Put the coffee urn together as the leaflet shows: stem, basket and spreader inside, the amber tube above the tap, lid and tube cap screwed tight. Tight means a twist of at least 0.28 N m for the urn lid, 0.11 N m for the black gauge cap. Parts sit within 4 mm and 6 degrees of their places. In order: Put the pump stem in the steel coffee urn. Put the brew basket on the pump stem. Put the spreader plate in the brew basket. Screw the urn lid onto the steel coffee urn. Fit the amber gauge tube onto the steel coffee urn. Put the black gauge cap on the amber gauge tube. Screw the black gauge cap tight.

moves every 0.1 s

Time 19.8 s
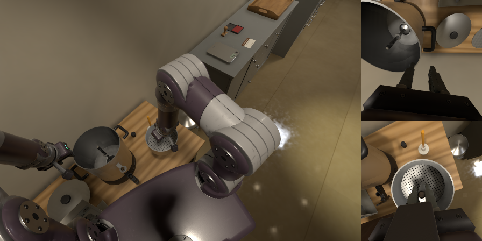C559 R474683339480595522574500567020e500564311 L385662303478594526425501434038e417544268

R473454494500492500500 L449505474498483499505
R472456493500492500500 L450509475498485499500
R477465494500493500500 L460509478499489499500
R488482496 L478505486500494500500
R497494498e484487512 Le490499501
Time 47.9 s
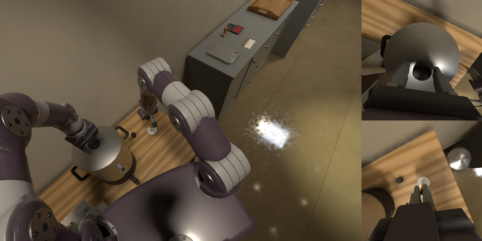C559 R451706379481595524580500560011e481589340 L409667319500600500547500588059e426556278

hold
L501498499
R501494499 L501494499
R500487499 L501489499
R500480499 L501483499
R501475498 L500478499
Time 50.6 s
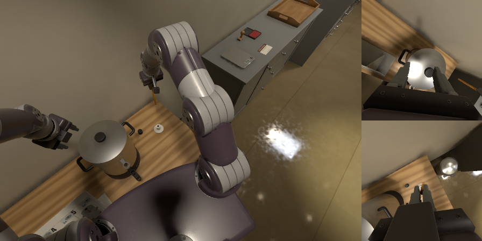C559 R462662397485595528588499548011e496561336 L399642316486595526537480591059e432540256

B495482567
B495481572
B495481574
B495481574
B495481573
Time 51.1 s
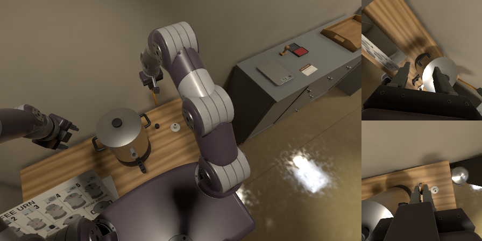C559 R461662397485595528588499548011e496561336 L399642316486595526537480591059e432540256

B496482569
B496483564
B496486556
B497488546
B497491535
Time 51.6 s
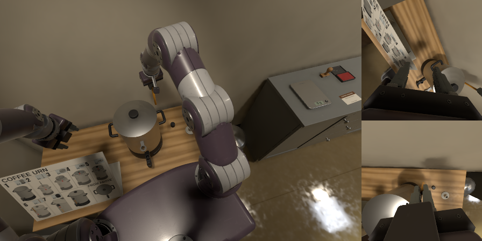C559 R461662397485595528588499548011e495561336 L398642316486595526537480591059e432540256

B498494523
B499497510
hold
hold
hold
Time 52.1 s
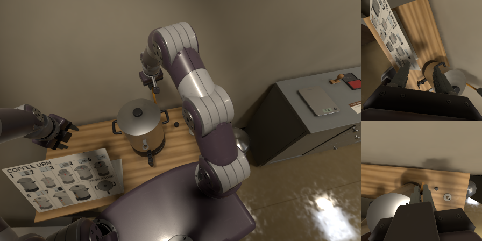C559 R461662397485595528588499548011e496561336 L399642316486595526537480591059e432540256

hold
R502494495
R504489490
R509479484501500501500
R515470479502500501500
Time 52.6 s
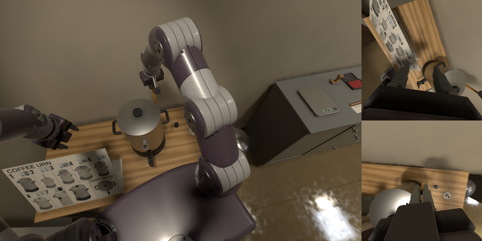C559 R464658393484594529588500548011e498556332 L399642316486596526537480591059e432540255

R520463476502501501500
R523460473502502501500
R522461469
R519462466500500500500
R513465461499498500500
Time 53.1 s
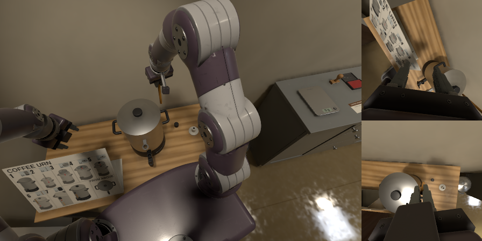C559 R473639380483593533588500547011e509539312 L398642316486596526537480591059e432540256

R507469456498496499500
R499474452497493498500
R492480449497490498500
R484488448497487499500
R478495448497484499500
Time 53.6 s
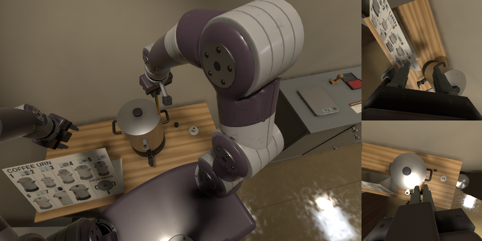C559 R473625352481594528580499560011e518531291 L398642316486596526537480591059e432540256

R474504451497483499500
R471512454497482500500
R471522460498483500500
R474530467499485500500
R481533478499489501500
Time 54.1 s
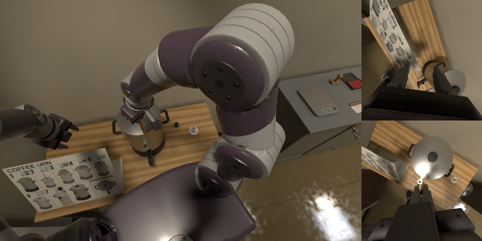C559 R458634330476595519558498581011e514532290 L398642316486595526537480591059e432540256

R490530488499494501500
R496522494
R499514497
R501507499
R501502499
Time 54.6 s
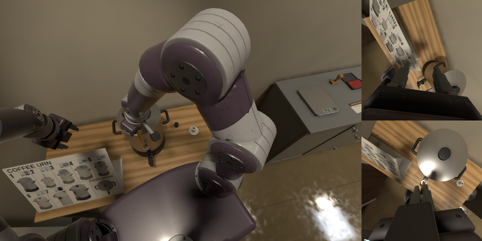C559 R456645327474595517554500584011e507535294 L398642316486595526537480591059e432540256

hold
hold
hold
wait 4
R503503500
R504505500
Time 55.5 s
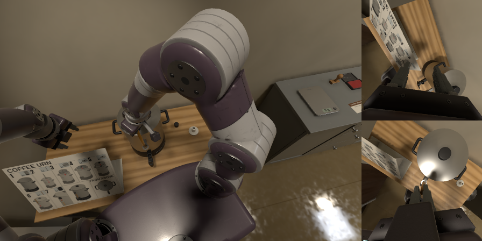C559 R456645327474595517554500584011e506535294 L398642316486595526537480591059e432540256

R503507499
R502508499
R502508499
R501509500
R501514500
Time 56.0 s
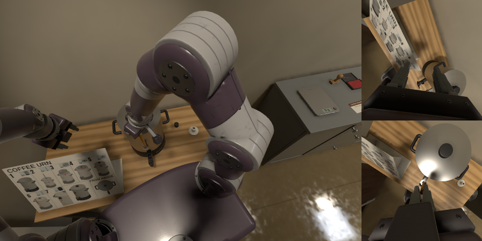C559 R457650327474595517554500584011e503537296 L398642316486595526537480591059e432540256

R501518500
R501522500
R501524499
R501524499e478513515 Le500501500
R501524499
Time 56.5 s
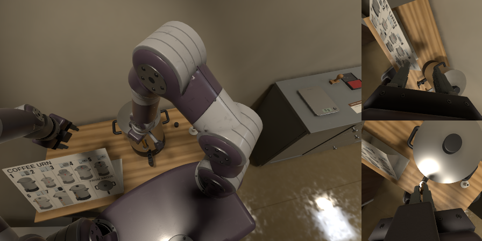C559 R457663327474595517554500584011e493544303 L398642316486595526537480591059e432540256

R501523500
R501522500
R501519499
R501516499
R501510499
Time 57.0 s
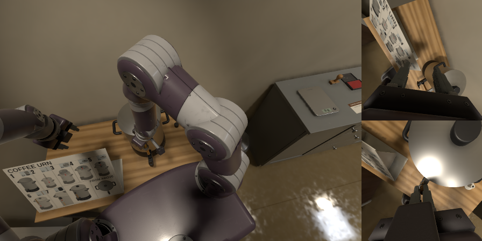C559 R457675327474595517554500584011e485553308 L398642316486595526537480591059e432541256

R501505499
hold
hold
hold
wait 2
R501503499e502504499 Le502505497
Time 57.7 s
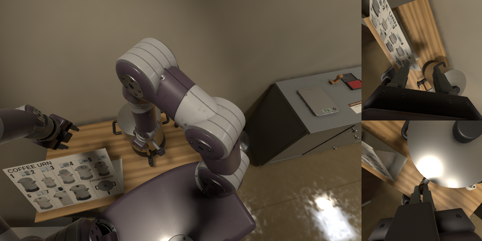C559 R457677327474595517554500584011e484554309 L398642316486595526537480591059e432541256

R501506499
R501507498
R501508499
R501509499
R501508499
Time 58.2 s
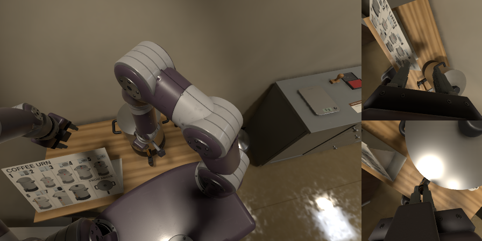C559 R457680326474595517554500584011e482557310 L398641316486595526537480591059e432540255

R501506499
R501504499
hold
hold
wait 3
R501499499500500500512
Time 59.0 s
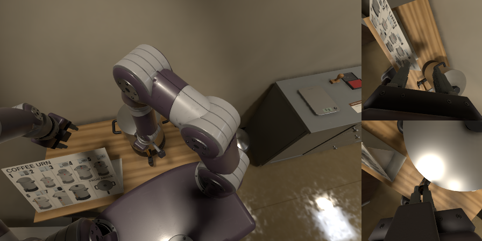C559 R457682326474595517554500584011e481559311 L398641316486595526537480591059e432540255

hold
hold
hold
R501496500
R501490499
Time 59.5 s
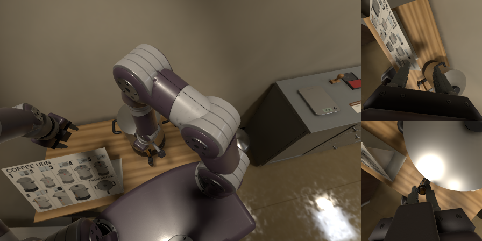C559 R457681326474595517554500584023e481558311 L398641316486595526537480591059e432540255

R503486499
R506486499500501500500
R516488501500504501500
R529491504501507502500
R540497509502509501506
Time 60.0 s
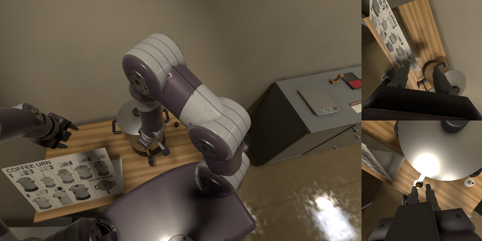C559 R464675327473595519559500581023e489552310 L399641316486595526537480591059e432540255

R548504515503511499500
R550510521503512498507
R548515525502512496500
R545520528500512495507
R542524529499512495500
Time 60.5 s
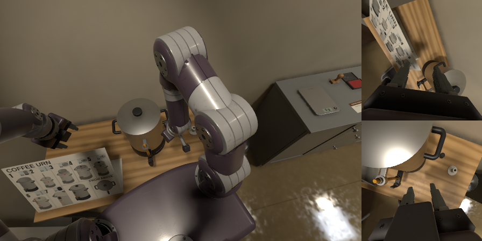C559 R486680338480595526573497568043e499557324 L398641316486595526537480591059e432540255

R538526531498510494506
R533528533496508494500
R528531534495506494507
R523533535495503494500
R516534536494499495500
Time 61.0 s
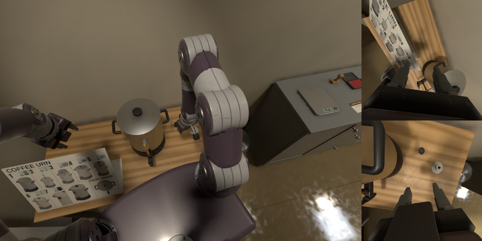C559 R505698358494598519582494557056e510572342 L398641316486595526537480591059e432540255

R510535536494497496500
R504536536494494497500
R497536536493491497500
R488536534493489498503
R479534531494487498500
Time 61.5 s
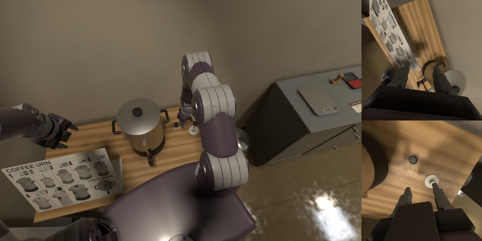C559 R505718378499600505573498568059e510595354 L398641316486595526537480591059e432540255

R473530525496487498500
R469524519499490499500
R473518512500493500500
R483514505
R492510501501498501500
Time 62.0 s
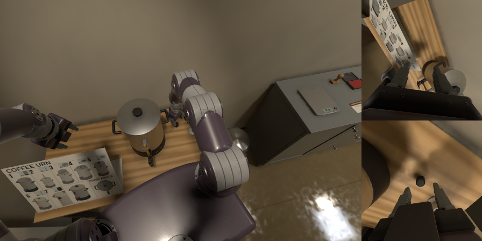C559 R492731387501600499561500579059e503613355 L399641316486595526537480591059e433540254

R497505500
R499502500
hold
hold
hold
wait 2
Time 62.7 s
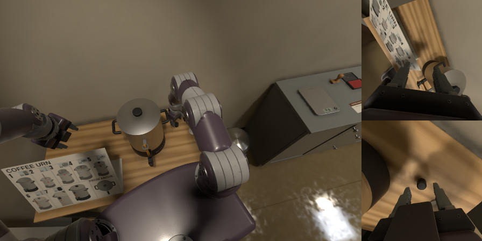C559 R491733387500600500560500580059e502615354 L399641316486595526537480591059e432540255

R500503499
R500508499
R500515499
R500519499
R500517499
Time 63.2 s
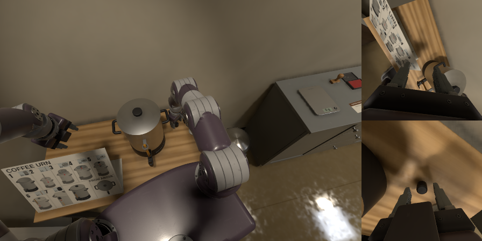C559 R491739387500600500560500580059e502622354 L399641316486595526537480591059e432540255

R500511499
hold
R500500500
hold
R500499499500500500460
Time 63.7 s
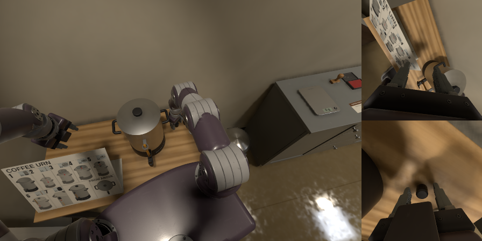C559 R491742387500600500560500580059e502625353 L399641316486595526537480591059e432540255

R500499499500500500460
R500499499500500500467
hold
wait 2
R501494500
R503487501500501500500
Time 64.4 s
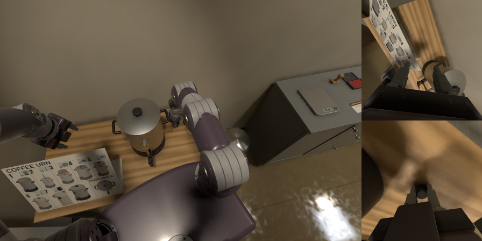C559 R491742387500600500560500580028e502624353 L399641316486595526537480591059e432540255

R509477503500503500500
R515468504499505500500
R518459503498507499500
R519452499498510499500
R516449493498512499500
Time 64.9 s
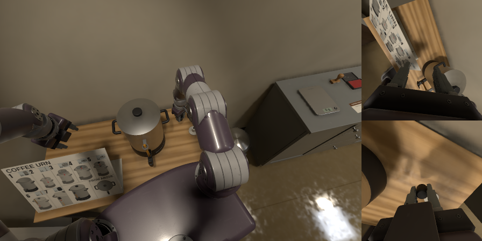C559 R499723389500600500569500572028e507605356 L399641316486596526537480591059e432540254

R513448487497512499500
R509448483497511499500
R504450478497510499500
R500452473497509499500
R496454470498507499500
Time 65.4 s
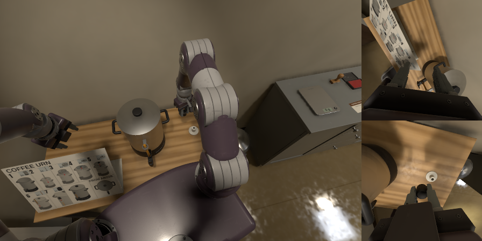C559 R502696379501600496582501557028e510577349 L398641316486596526537481591059e432540255

R492456467498505499500
R488459465498504499500
R483463463
R480466461499500499500
R476470460499497499500
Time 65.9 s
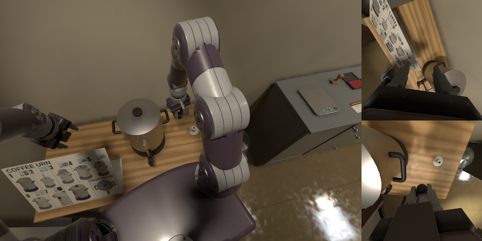C559 R495674360502600496586500552028e506556332 L398641316486596526537481591059e432540255

R473474460499495500500
R469479460500494501500
R466484460500492501500
R463489461500490501500
R460495464501490502500
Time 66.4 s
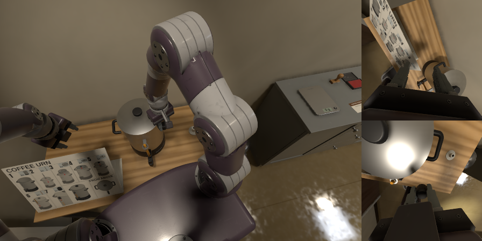C559 R478664339503600498578499563028e498546314 L398641316486596526537481591059e432540255

R458504467501489502500
R459511471500488503500
R466517479500489503500
R476520488500492502500
R488518495
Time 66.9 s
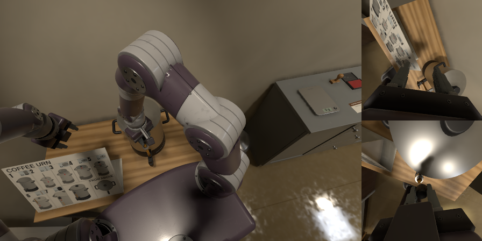C559 R460670327501600500565499576028e485552309 L399641316486595526537480591059e433540255

R497512498500498501500
R500506499
R501503499
hold
hold
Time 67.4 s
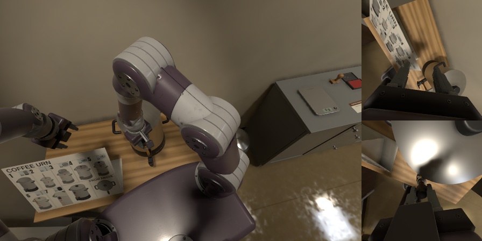C559 R458675326500600500563500577028e482554310 L399641316486595526537480591059e432540255

hold
hold
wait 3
R501503499
R501507499
R501510500
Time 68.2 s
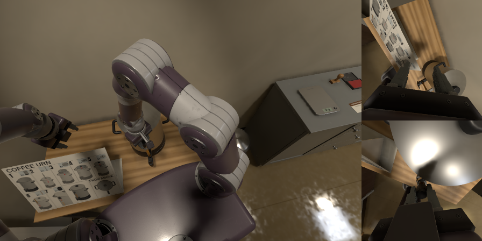C559 R458677326500600500563500577028e482556310 L398641316486595526537480591059e432540255

R501511500
R501510499
R502510499
R501508499
R501504500
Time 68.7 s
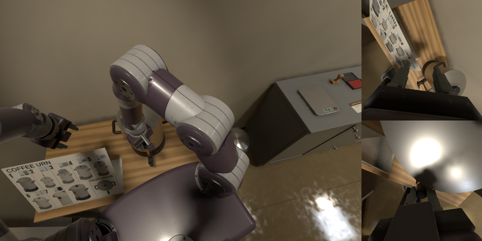C559 R458682326500600500563500577028e479560312 L399641316486595526537480591059e433540255

R501502499
hold
hold
hold
hold
R501502499500509500500
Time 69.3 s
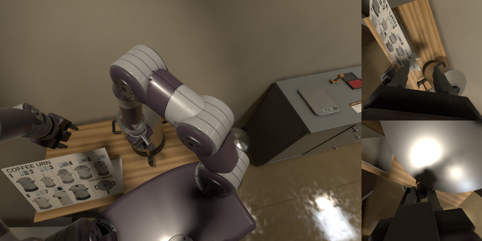C559 R458682326500600500565500576028e478560313 L398641316486595526537480591059e432540255

R501502499500518500500
R501502499500528500500
R501502499500536500500
R501502499500541500500
R501502499500544501500
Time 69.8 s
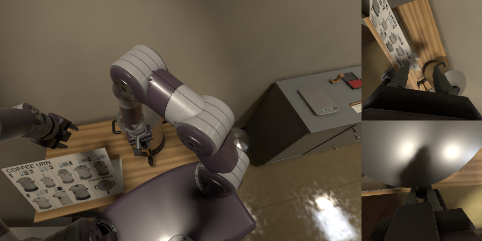C559 R458682326500600500597500523028e478560313 L398641316486595526537480591059e432540255

R500502499500546501500
R500502499500547500500
R500502499500546500500
R500502499500546500500
R500502499500547500500
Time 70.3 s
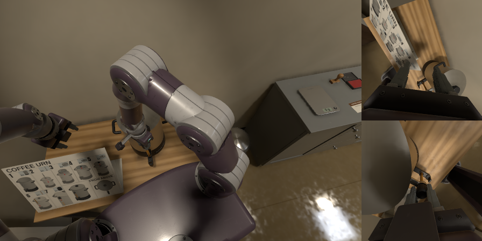C559 R458682326500600500585500447028e478560313 L398641316486595526537480591059e432540255

R500502499500546501500
R500502499500546501500
R500502499500546500500
R500502499500546500500
R500502499500545500500
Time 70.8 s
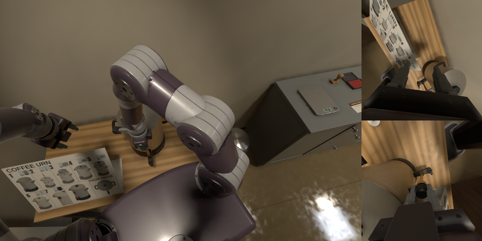C559 R458683326500600500513500401028e478560313 L398641316486595526537480591059e432540255

R500502499500538500500
R500502499500529500500
R500502500500516500500
hold
hold
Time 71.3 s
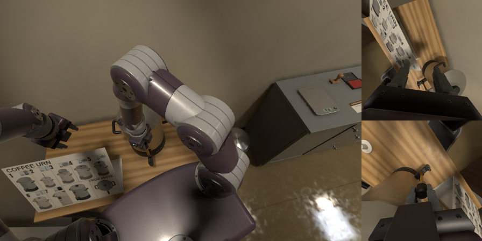C559 R458683326500600500470500405028e479560313 L398641316486595526537480591059e432540256

R500502500500501500510
R500502500500501500506
hold
hold
R501499499501497500500
